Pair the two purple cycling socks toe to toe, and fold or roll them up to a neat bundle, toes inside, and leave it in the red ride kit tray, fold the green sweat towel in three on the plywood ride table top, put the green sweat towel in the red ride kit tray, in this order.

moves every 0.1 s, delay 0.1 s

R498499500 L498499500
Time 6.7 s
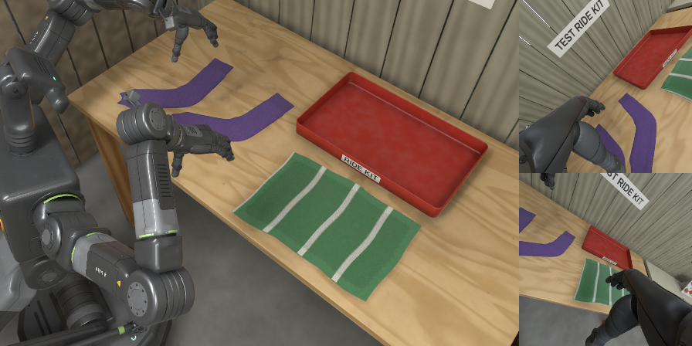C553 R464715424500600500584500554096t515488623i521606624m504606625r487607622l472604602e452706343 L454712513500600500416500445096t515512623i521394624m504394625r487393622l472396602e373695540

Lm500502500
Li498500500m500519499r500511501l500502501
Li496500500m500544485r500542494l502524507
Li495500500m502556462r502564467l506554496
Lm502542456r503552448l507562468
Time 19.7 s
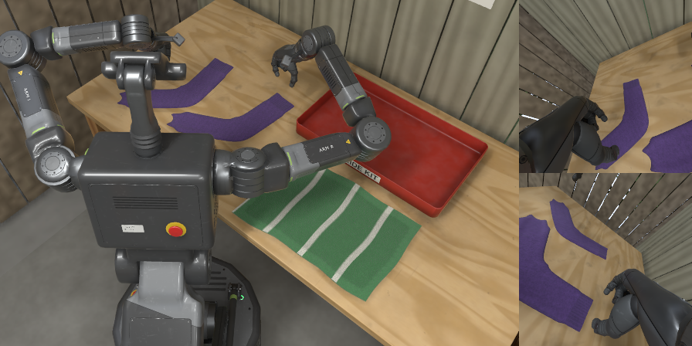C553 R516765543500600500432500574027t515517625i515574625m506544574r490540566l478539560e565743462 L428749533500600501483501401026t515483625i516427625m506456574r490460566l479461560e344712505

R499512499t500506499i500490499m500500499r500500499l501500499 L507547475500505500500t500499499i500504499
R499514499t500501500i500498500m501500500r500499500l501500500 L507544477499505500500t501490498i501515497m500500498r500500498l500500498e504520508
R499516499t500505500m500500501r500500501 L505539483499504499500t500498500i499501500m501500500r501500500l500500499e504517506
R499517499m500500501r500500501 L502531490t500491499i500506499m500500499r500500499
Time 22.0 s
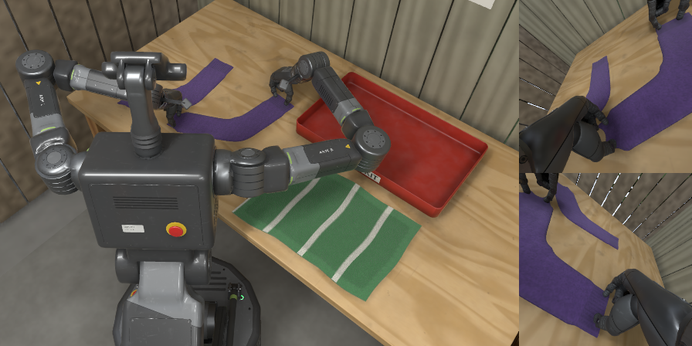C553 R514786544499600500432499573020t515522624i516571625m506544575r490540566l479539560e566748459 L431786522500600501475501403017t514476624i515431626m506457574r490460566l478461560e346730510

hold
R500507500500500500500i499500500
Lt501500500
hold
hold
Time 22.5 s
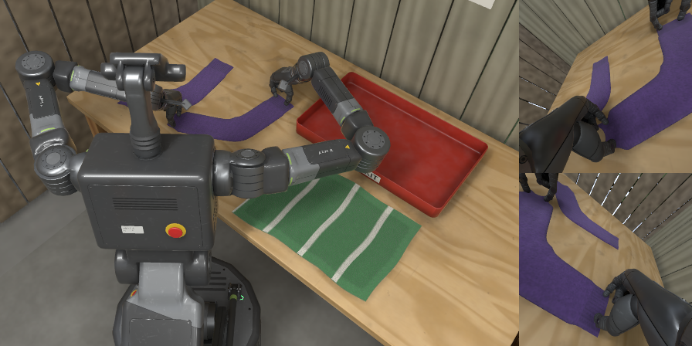C553 R514786544500600501432499573020t515522624i515571625m506544575r490540566l479539560e566748460 L431786522501600501476501403017t514475624i515431625m506456574r490460566l478461560e347730510

R499506499 L499505499i499499500
R499504499 L499503499t502501501
R500503499
R500502499 L498502500
hold
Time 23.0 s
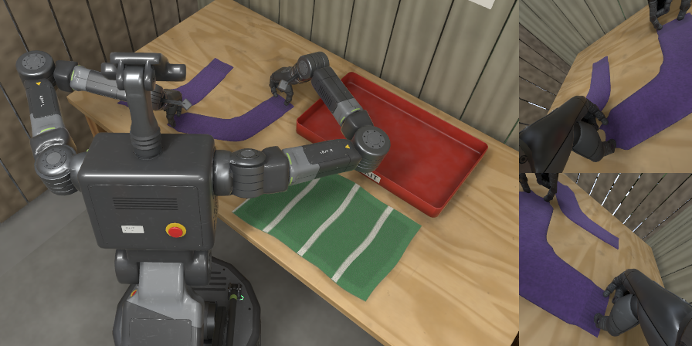C553 R514786544500600500432500573020t515522624i515571625m506544575r490540566l479539560e566748460 L431786522500600501475501403017t514475625i515431625m506456574r490460566l478461560e347730510

Lt502501500
Lt502501500
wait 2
Rt500504500i500497500 Lt501497500i500502500
Rt500505500i500495500 Lt500495500i500504500
Ri500495500
Rt500505500i500494500 Lt500495500i500505500
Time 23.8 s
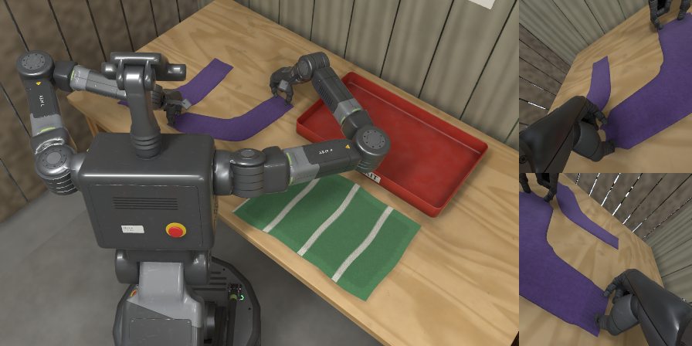C553 R514786544500600500432499573017t515524625i515568626m506543574r490540566l479539560e566748459 L431786522500600501475501403014t515474624i515433625m506457574r490460566l478461560e346730510

Rt500505500i500494500 Lt500495500i500505500
Rt500505500i501494500 Lt500495500i501505500
Rt500506500i501494500 Lt500495500i501506500
Rt500506500i501494500 Lt500495500i501506500
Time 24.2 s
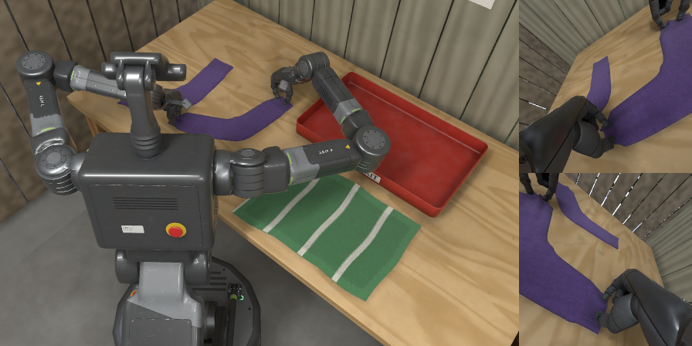C553 R514786544500600500432499573011t515527625i515562626m506543574r490540566l479539560e566748459 L431786522500600501476501403007t515468625i515437626m506457574r490460566l478461560e346730510

Rt500506500i500494500 Lt500495500i500506500
Rt500507500i500494500 Lt500495500i501507500
Rt500507499i501494499 Lt500495500i501507500
Rt500508499i501493499 Lt500495500i501508499
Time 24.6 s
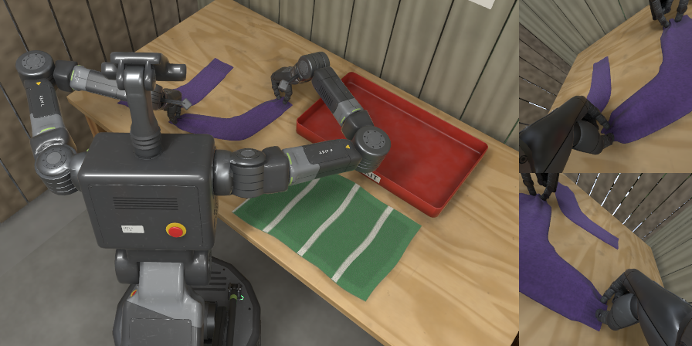C553 R514786544500600500432499573003t515532625i516555626m506543574r490540566l479539560e566748459 L431786522500600501476501403000t515463625i516442626m506457574r490460566l478461560e346730510

Rt500508499i501494499 Lt500494500i501505499
Rt500504500 Lt500493499i500502499
Ri500498499 Lt500493499
R499503500t502515495i502486495m500500498r500500498l500500498 Li500504499
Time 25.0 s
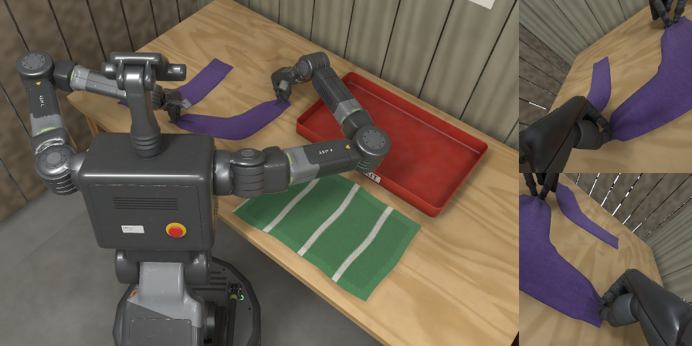C553 R514786544500600501432499573000t514535625i517552626m506543574r490540566l479539560e566748459 L431786522501600501476501403000t514459625i516444626m506457574r490460566l478461560e346730510

Rt503525490i504476489m500500497r500500497l500500497 Lt502488495i503515495m500500499r500500499l500500499
Rt504531486i506471485m500500497 Lt503478490i505526489m500500497r500500497l501500497
Ri506471485m500500497r500500497l501500497 Lt504470485i506533484
Rt504532486m500500497r500500497 Li506532484m500500497r500500497
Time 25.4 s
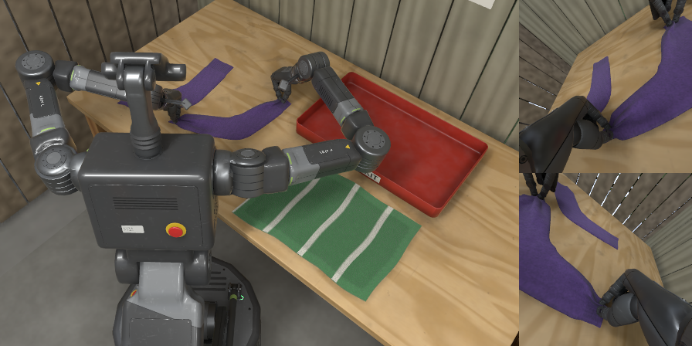C553 R514786544499600501432499573000t515536625i517550625m506544571r490540563l479539557e566748459 L431786522501600501476501403000t515459625i516445626m506456572r490460564l479461557e346730510

R499501499m500500497l501501498 L499501498m500500497r500500497l501500498
R499494499t504533486i506471484m500500497r500500497l500500498 L498493498m500500497l501500498
R499484500m500500497l500500498 L498483499499501500500m500500497r500500497l500500498
R498472504500500500500m500500497r500501497l500500498 L497472504m500500497r500500497l500500498
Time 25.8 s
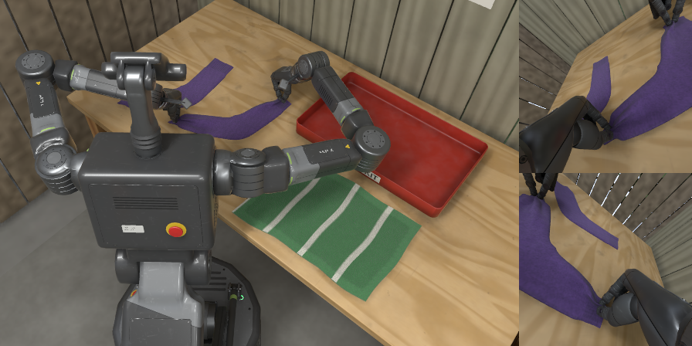C553 R514784545499600500432500573000t515536625i517550625m506544567r490540560l479539554e566748460 L431784522500600500475500403000t515460625i516446626m506456568r490460561l479461555e346729509

R497466507500500499500m500500497l500501498 L496466507m500500497l500500498e495480494
R496469509m500500497r500501498 L496469510m500500497r500499497l500499498e495481494
R496475509m500501498r500501498l500501499 L496475509499500500500m500500497l500499498
R498486506m500501498l500501499 L498486505m500499498
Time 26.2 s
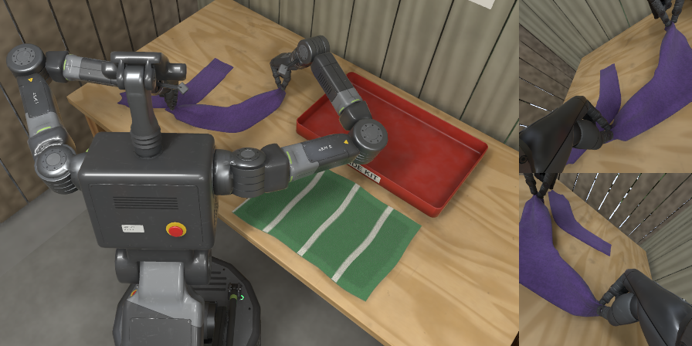C553 R513772548500600500432500573000t515536625i517550625m506544564r490541557l478540552e564746465 L430772525500600500475500403000t515460625i516446626m506456565r490459558l479460552e344722507

R499494502m500501499r500501499 Lm500499498r499499499l500499499
Rr499501499l500501499
Lr500499499l500499499
Rr499501499 Lr500498499
hold
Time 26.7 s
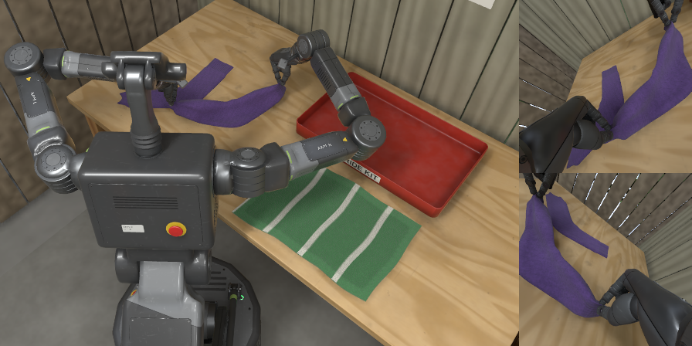C553 R513771549500600500432500573000t515536625i517550625m506545563r489543556l478542551e563746466 L430771526500600499475499403000t515460625i516446626m506455563r490457556l478458551e344721507

hold
Rr500501500 L499500499
hold
L499500499
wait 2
R498498499 L498498499
R492492502500499500500 L493493499500498500500
R484485507500497500500 L487485499501497500500
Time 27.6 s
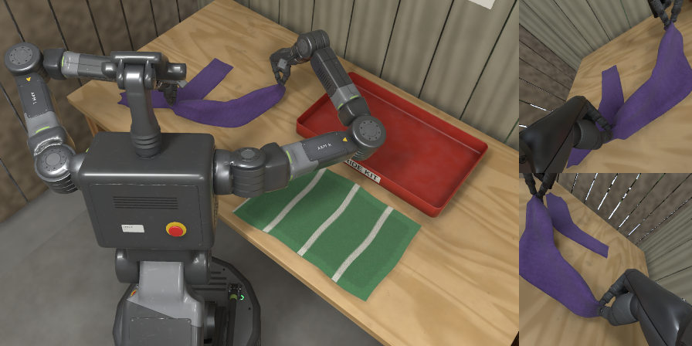C553 R512770549500600500432500573000t515536625i517550625m506545563r490543556l478542551e563746467 L429770526500600499475499403000t515460625i516446626m506455563r490457556l478458551e343721507

R474476512500495500500 L479476500500496500500
R467470515500495500500 L473471500500495500500
R462467517500494500500 L469469500500493500500
R459470519500493500500 L466471500500492500500
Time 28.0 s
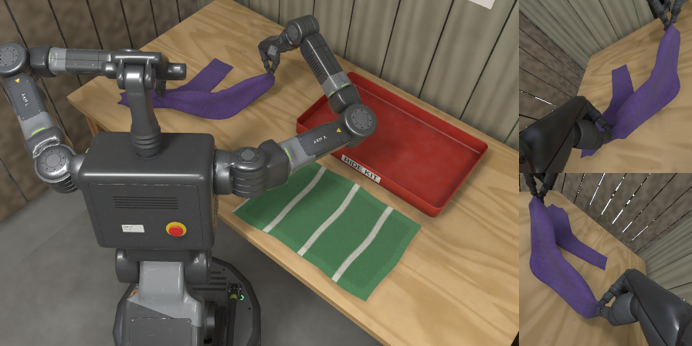C553 R501760555500600500427500568000t515536625i517550625m506545563r490543556l478542551e556743480 L420760526500600500482500402000t515460625i516446626m506455563r490457556l478458551e335717501

R455478521500492500500e469488538 L464478500500492500500
R452488522501492500500 L462487500500492500500e473497478
R452499523501492499500 L462499501500492501500
R454509523501492500500 L463509504500493501500
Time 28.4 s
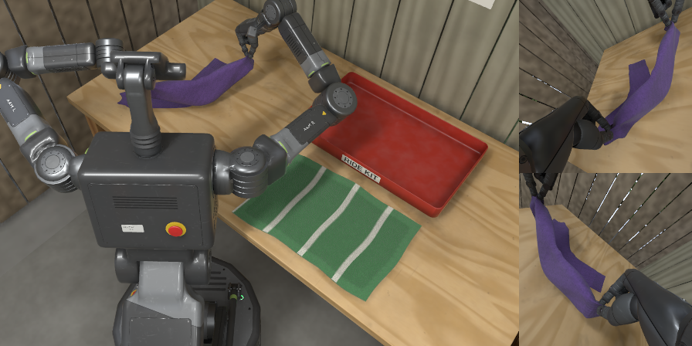C553 R483755564500600500420500559000t515536625i517550625m506545563r490543556l478542551e543740494 L405755527500600500493500400000t515460625i516446626m506455563r490457556l478458551e325716493

R462519524500494500500 L468520508500494500500
R471528523500496500500 L475528513500496500500
R480533522 L482533517
R486534521 L487534520
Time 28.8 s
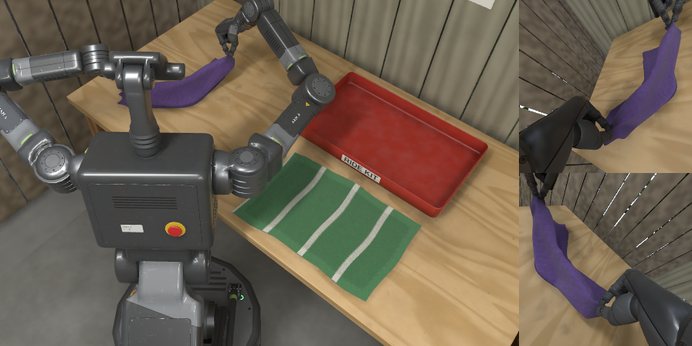C553 R471763572500600499416501554000t515536625i517550625m506545563r490543556l478542551e533742501 L395763531500600500499500400000t515460625i516446626m506455563r490457556l478458551e318721489

R489532521 L488532521
R489529521 L489528521e496515498
R488525521 L488525521e497512498
R488523521 L488523521e497510498
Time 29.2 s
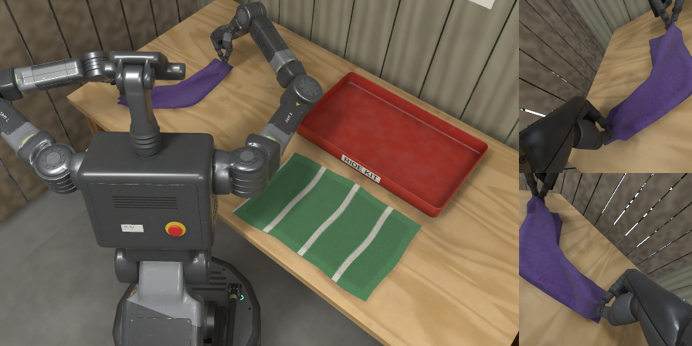C553 R465777582500600499416501554000t515536625i517550625m506545563r490543556l478542551e523748506 L390777540500600499499499400000t515460625i516446626m506455563r490457556l478458551e315730487

R490520518 L490520518
R493516515 L492516515
R496510508 L496510508
hold
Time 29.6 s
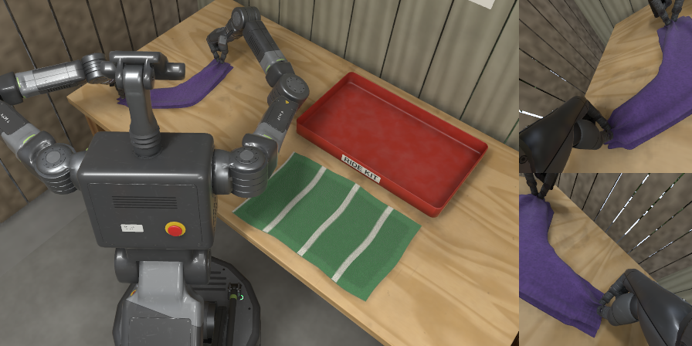C553 R462784589500600499416501554000t515536625i517550625m506545563r490543556l478542551e516749509 L386784547500600500499500400000t515460625i516446626m506455563r490457556l478458551e315733487

hold
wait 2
R501499499
R502499499 L502498499
hold
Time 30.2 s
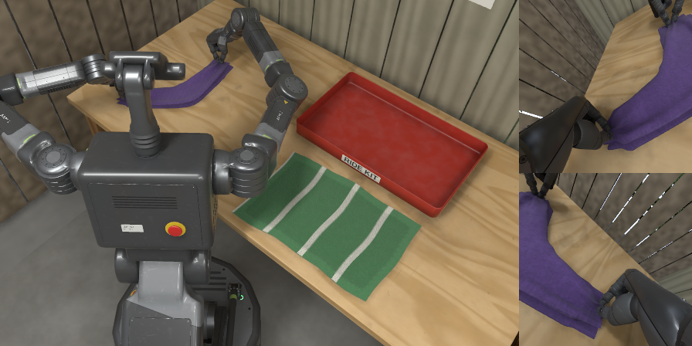C553 R462784589500600500416500554000t515536625i517551625m506545563r490543556l478542551e516750509 L386784547500600500499500400000t515460625i516446626m506455563r490457556l478458551e315733487

hold
hold
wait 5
R500499498t503528488i505474487m500500501r500500501l500500501 L502498499t503473488i505527487m500500501r500500501l500500501
R499498497t502511495i502493496m500499505r500499502 Lt502491495i502510495m500502503r500501502l501501503
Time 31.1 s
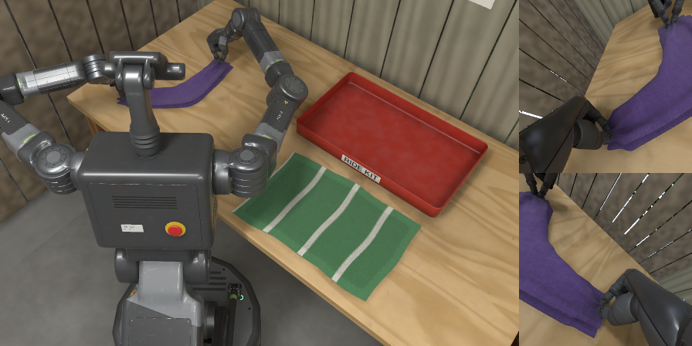C553 R462784589500600500416500554000t515536625i517551625m506545563r490543556l478542551e516750509 L387784546500600500499500400000t515460625i516446626m506455563r490457556l478458551e315733487

Rt501490499i499515500m500499509r500499505l501499504 L503498500t500512499i499490499m500502507r500501505l501502507
R500498497t500483499i498523500m500501508r500498505l501498505 L503498500t500519500i498481500m500501510r500502505l500502504
R500496497t500480500i497526500m500500506 L503496499t500521500i498479500
R501495497t499488500i498515500m500500502r500500502 L502495499t500513500i499488500r500500502l500500502
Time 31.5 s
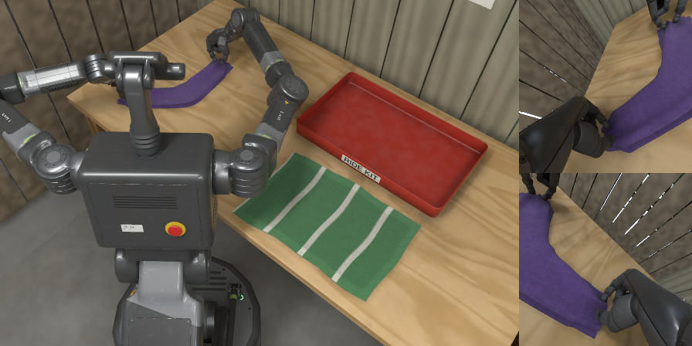C553 R462784588500600500416500554020t515523624i516571626m506545572r490541561l478540556e517750509 L388783547500600500499500400017t515475625i515430626m506457573r490459561l478461556e316733488

R501493498t500496500i499504500m500500501r500500502l500500502 L501494499t500504500r500500502
R502494498m500499501r500500502 L500495500i500501500r500500502
Rt500501500r500500502l500500502 L500497500500499500500t500499500m500500501r500500502l501500502
R501500498r500500502 L500501500i500501500r500500502
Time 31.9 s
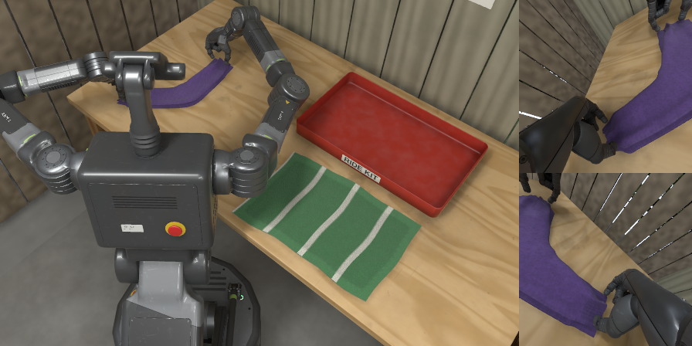C553 R462782587500600500416500554026t515519624i515575626m506543574r490541564l478540558e517749509 L388782547500600500500500400023t515479625i515427625m506457574r490459564l478461558e316732488

R501503498 L500504499
R501506498 L500506499r500501501
R501507499r500499501l501499501 L501506499r500501501
R501507499 L501507499
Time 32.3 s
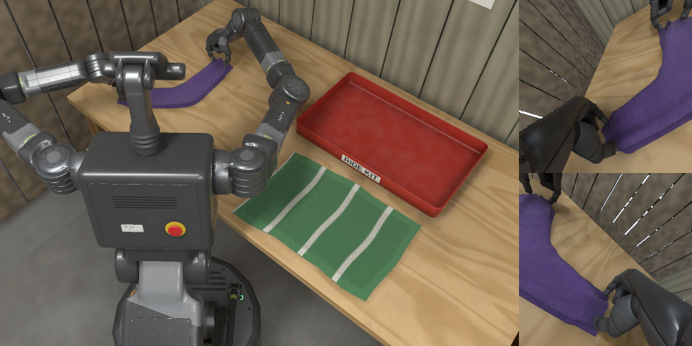C553 R462784587500600500416500554025t515519624i515575626m506543574r490541565l478540559e517750508 L388784547500600500500500400022t515479624i515427625m506457574r490460565l479461559e316734488

R501507499 L501507499
R500506499 L500506499
R500504499 L500503499
Re500500499
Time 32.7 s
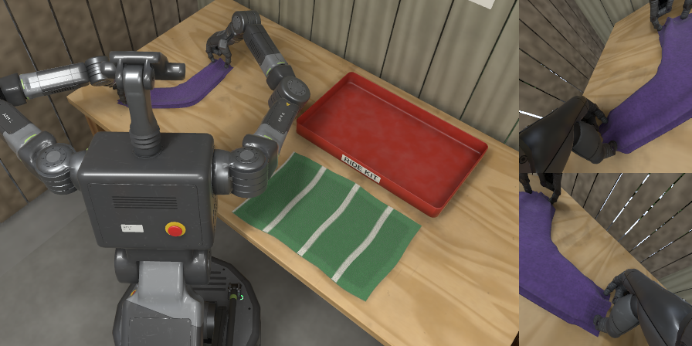C553 R462786587500600500416500554025t514519624i515575626m506543574r490540566l479539560e517751508 L388786547500600500500500400022t515479624i515427625m506457574r490460566l479461559e316735488

hold
R501503499500500501500 Li500501500
Rt501500501
hold
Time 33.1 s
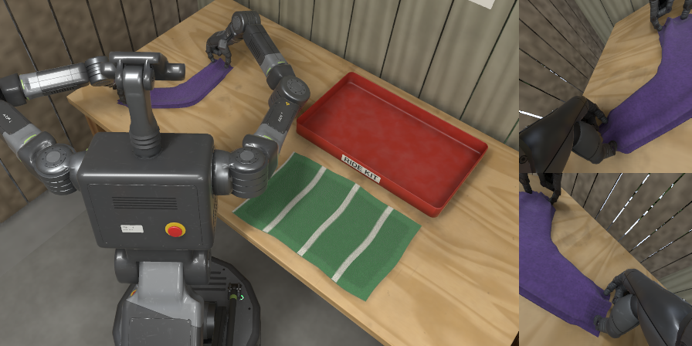C553 R462786587500600500416500554025t514519624i515575626m506543574r490540566l479539560e517751508 L388786547500600500500500400022t515479624i515427625m506457574r490460566l479461559e316735488

Rt501504501i501494500 Lt500496500i500505500
Rt500505500i500494500
Rt500506500i500494500 Lt500496500i500505500
Rt501507500i500494500 Lt500496500i500506500
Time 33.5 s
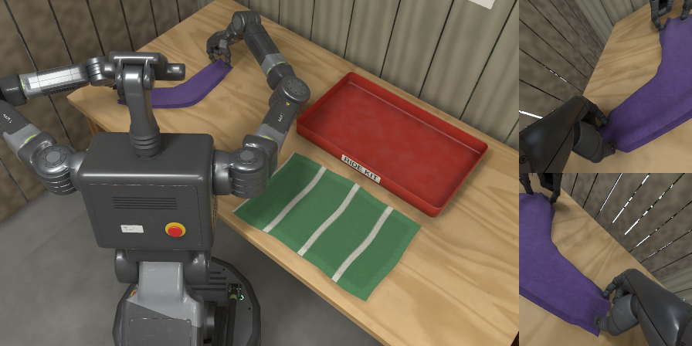C553 R463786587500600500416500554021t514520625i515570626m506543574r490540566l479539560e517751508 L388786547500600500500500400018t515476624i515430625m507457574r490460566l479461559e316735488

Ri500494500 Lt500496500
Rt500507500i500494500 Li500506500
Rt500504500i500494500 Lt500496500i501506500
Rt501502499i501494500 Lt500496500i501507500
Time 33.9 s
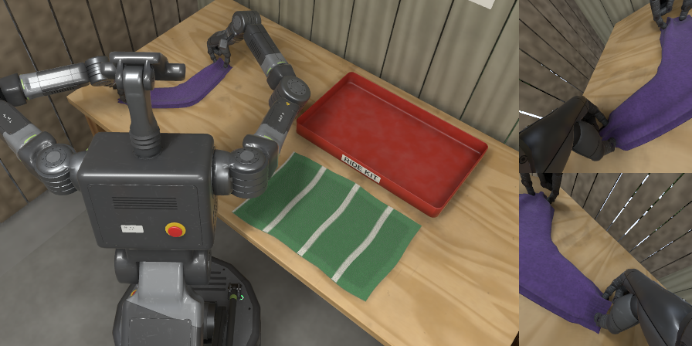C553 R463786587500600500416500554014t514524625i515563626m506543574r490540566l479539560e518750508 L388786547500600500500500400012t515473624i515435626m507457574r490460566l479461559e316735488

Ri501493500 Lt500496500i501507500
Ri501493500 Lt500496500i501507499
R500504499i500493500 L500503498t500496500i501507499
Ri501493499 Lt500496500i501507500
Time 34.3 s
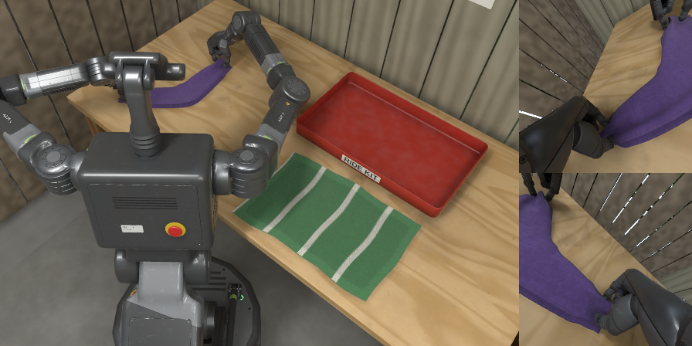C553 R463786587500600500416500554012t515523624i516557626m506543574r490540566l479539560e517751508 L388786547500600500500500400005t515469624i516441626m506457575r490460566l479461559e316735488

Rt500501500i501493498 Lt500495500
Rt501502500i501496499 Lt500495500i501506499
Rt501513498i502490496m500500499r500500499l500500499 Lt500494500i501508498
Rt502523494i503481491m500500497r500500497l500500497 Lt500494500
